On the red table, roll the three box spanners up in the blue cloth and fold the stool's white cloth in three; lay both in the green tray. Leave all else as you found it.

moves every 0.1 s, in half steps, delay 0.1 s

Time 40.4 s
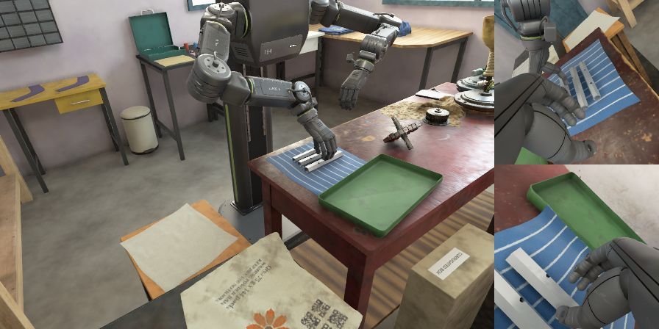C531 R549623467504600503571499430027t513520604i518559605m503559605r490559602l477560592e467554447 L577607509500600500575500566025t512480605i518442605m503441605r490441602l477439592e632559587

R448488522497456500500 L463528500
R444500524499452502500 L460530501
R442506522499450502500 L457532501
R444506524497450500500 L457534501
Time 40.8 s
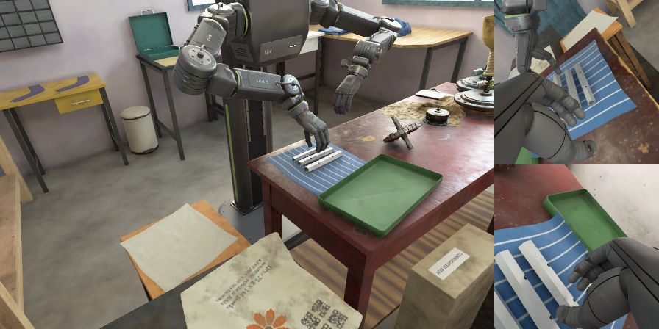C531 R542622470503600503585499447027t512520604i518559605m503559605r490559602l477560592e457550448 L572611509500600500575500566025t512480605i518442605m503441605r490441602l477439592e631563585

R443508525497450500500 L456534500
R443508525497450500500 L456534500500498500500
R443508525499450502500 L456534500
R443508525500450500500 L457534501
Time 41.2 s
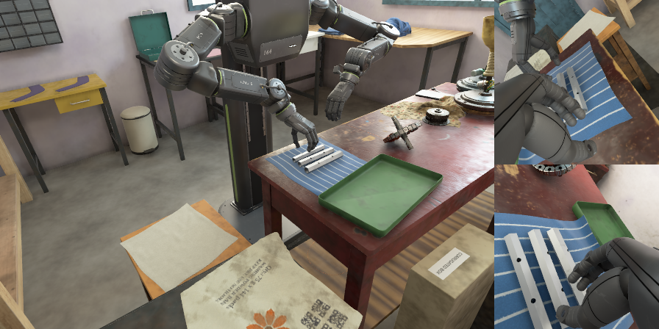C531 R533623473502600501596498471027t512520604i518559605m503559605r490559602l477560592e447547451 L566616509500600500575500566025t512480605i518442605m503441605r490441602l477439592e628568581

R444508524499450502500 L457532501
R444508524499450502500e451480519 L460530501
R444508524499450502500e456480518 L465528502
R443508525499450502500e459480518 L470526501
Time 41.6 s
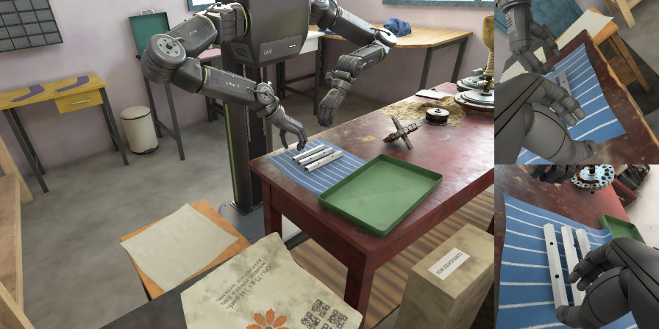C531 R525624477501600501600499498027t512520604i518559605m503559605r490559602l477560592e439543453 L559621508500600501574500567025t512480605i518442605m503441605r490441602l477439592e625573579

R443508525497450500500e469478516 L475522502
R445506525497452500500e474476512 L479518501
R452506520498456499500e480476509 L482514500
R462504518498464499500e486482507 L486510501
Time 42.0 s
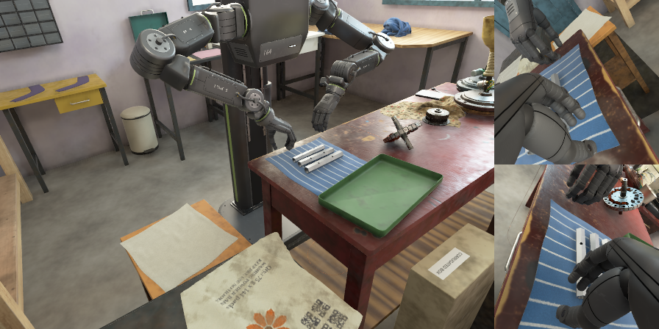C531 R516626480500600500597500524027t512520604i518559605m503559605r490559602l477560592e434540456 L555625508500600501574500567025t512480605i518442605m503441605r490441602l477439592e623576577

R475502511500476500500e492488504
Re500494500
R495500503
hold
